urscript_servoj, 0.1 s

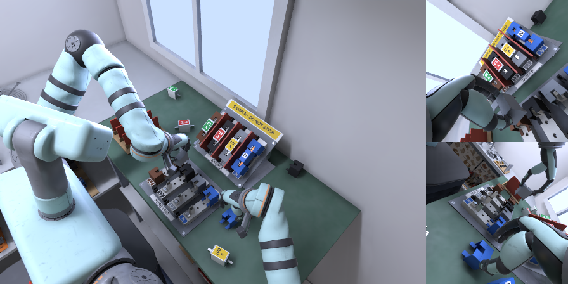R joints 53 71 -22 121 -102 93 121, 427 -186 75, 0 0 -100, 4 100 0, 44, tips 13 11 104, 18 68 105, 3 68 105. L joints 146 41 -101 126 -124 102 -95, 420 35 145, 6 19 -98, -98 -16 -9, 33, tips 13 -15 104, 18 -60 105, 4 -61 105. Torso joints 157. Base. Camera 144 -422 803, 44 49 -76, 74 -67 0
servoj([0.9322, 1.2309, -0.3890, 2.1161, -1.7730, 1.6209, 2.1197]) # right
rq_move(115) # right
set_thumb([0.013, 0.011, 0.104]) # right
set_index([0.018, 0.068, 0.105]) # right
set_middle([0.003, 0.068, 0.105]) # right
servoj([2.5453, 0.7191, -1.7589, 2.1987, -2.1711, 1.7874, -1.6600]) # left
rq_move(152) # left
set_thumb([0.013, -0.015, 0.104]) # left
set_index([0.018, -0.060, 0.105]) # left
set_middle([0.004, -0.061, 0.105]) # left
set_torso([0.157])
set_base([0.000, 0.000, 0.0000])

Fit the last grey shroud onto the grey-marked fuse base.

set_thumb([0.013, 0.010, 0.104]) # right
servoj([2.5210, 0.7771, -1.7279, 2.2701, -2.2188, 1.6300, -1.7929]) # left
rq_move(199) # left
set_thumb([0.014, -0.029, 0.102]) # left
set_index([0.018, -0.051, 0.103]) # left
set_middle([0.004, -0.056, 0.104]) # left
set_base([0.000, 0.000, 0.0002])
